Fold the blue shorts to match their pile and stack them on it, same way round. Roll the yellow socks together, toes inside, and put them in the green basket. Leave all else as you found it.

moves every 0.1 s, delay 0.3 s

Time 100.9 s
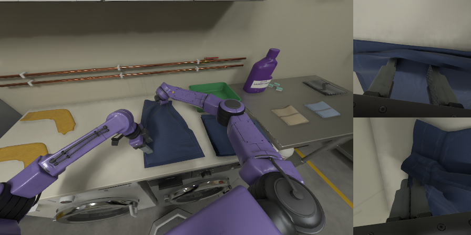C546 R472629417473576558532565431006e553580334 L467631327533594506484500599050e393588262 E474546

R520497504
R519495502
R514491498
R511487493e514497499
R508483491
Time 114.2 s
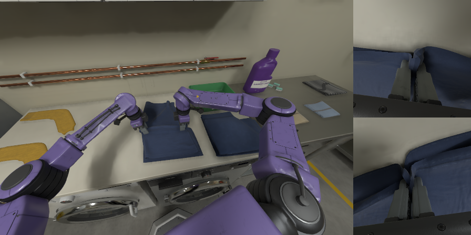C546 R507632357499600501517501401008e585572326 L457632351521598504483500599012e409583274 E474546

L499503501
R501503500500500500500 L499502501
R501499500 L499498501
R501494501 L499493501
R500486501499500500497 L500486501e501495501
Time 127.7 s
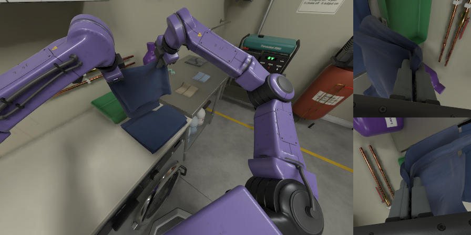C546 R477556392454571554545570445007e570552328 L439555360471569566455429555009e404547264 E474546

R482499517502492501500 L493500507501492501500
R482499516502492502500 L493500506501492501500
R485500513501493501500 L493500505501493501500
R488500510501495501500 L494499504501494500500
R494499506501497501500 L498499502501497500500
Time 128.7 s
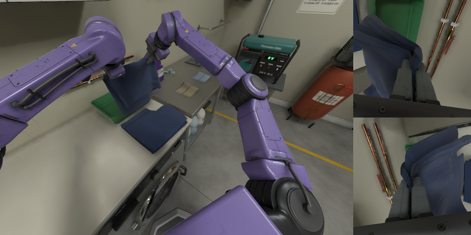C546 R464556404442568545553573457007e555553330 L434555365457567561446427542009e410544267 E474546

hold
hold
hold
hold
hold
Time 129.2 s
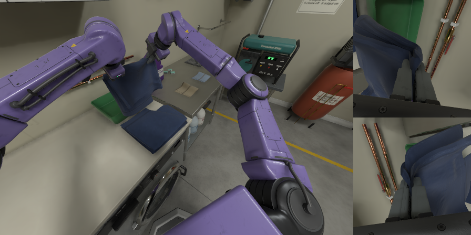C546 R464556404443568546553573458007e555553330 L434555365457567561446427542009e410544267 E474546

hold
hold
hold
hold
hold
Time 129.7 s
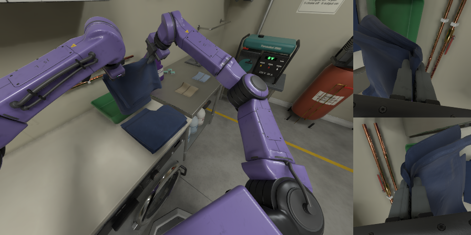C546 R464556404443568546553573458007e555553330 L434555365457567561446427542009e410544267 E474546

hold
hold
hold
hold
hold
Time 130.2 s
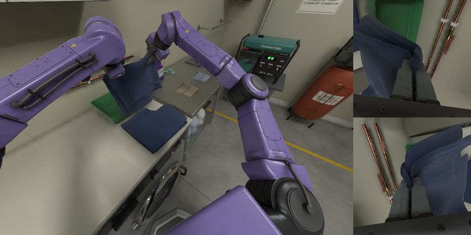C546 R464556404443568546553573458007e555553330 L434555365457567561446427542009e410544267 E474546

hold
hold
hold
hold
hold
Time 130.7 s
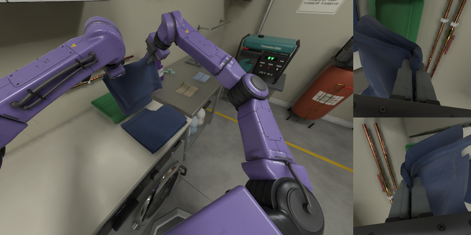C546 R464556404443568546553573458007e555553330 L434555365457567561446427542009e410544267 E474546

hold
hold
hold
hold
hold
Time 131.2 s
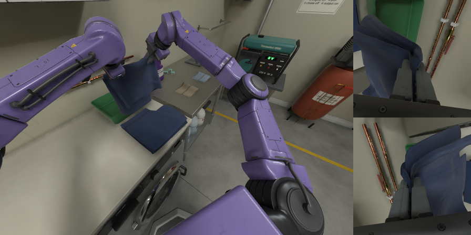C546 R464556404443568546553573458007e555553330 L434555365457567561446427542009e410544267 E474546

hold
hold
hold
hold
hold
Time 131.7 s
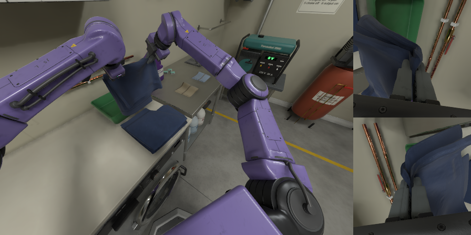C546 R464556404443568546553573458007e555553330 L434555365457567561446427542009e410544267 E474546

hold
hold
hold
hold
hold
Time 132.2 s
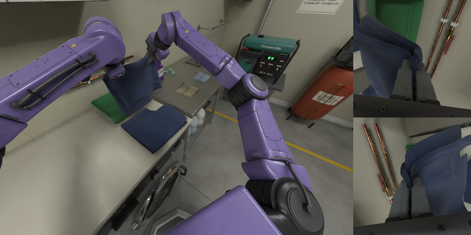C546 R464556404443568546553573458007e555553330 L434555365457567561446427542009e410544267 E474546

R497500498 L497501498
R494502497 L494503496e493505498
R489505495 L489506494e487507496
R486507494501499499500 L485507492
R485509493 L484509492
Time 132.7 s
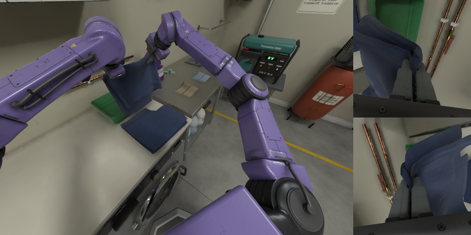C546 R464556404443568546553573458007e555553330 L433555365457567561446427542009e410544267 E474546

R487510493 L486511492
R491513494501500501500 L490514493500501501500
R495516496 L494516495
R500519496501500502500 L499518496501500502500
R503519496 L502519496e494509499
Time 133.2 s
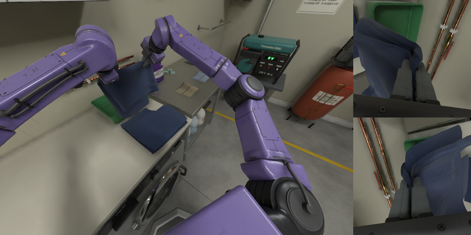C546 R459559401443568545554573458007e553554331 L428559362457567561446427542009e403547264 E474546

R507518495501500501500 L506518494e495509500
R508517495501500501500 L507517493500500501500
R509516494502500501500 L509516493501500501500
R510516494 L510517493501500502500
R511516493501500502500 L511516493
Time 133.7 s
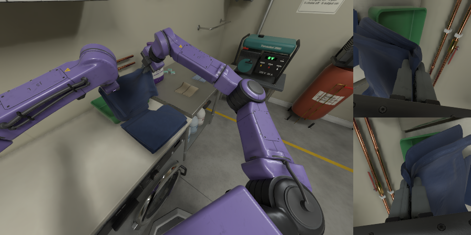C546 R458567399442567546553575459007e559560332 L427567359456565562448425541009e399550262 E474546

R511515494501499502500 L511515493501500502500
R512515494501499502500 L511515493
R512515494502500502500 L511515493501500502500e500505502
R512515494 L511515493
R511515493502500502500 L511515493502500502500
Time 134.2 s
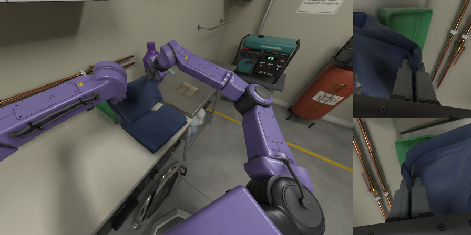C546 R462574396440564547551576460007e566564332 L431574357454563563450424540009e398551263 E474546

R511514493 L511515493
R512515493 L511515493
R512514493501500501500 L512515493501500501500
R512515494501500501500 L512515493
R512515493501500501500 L512515493501500502500e504505505
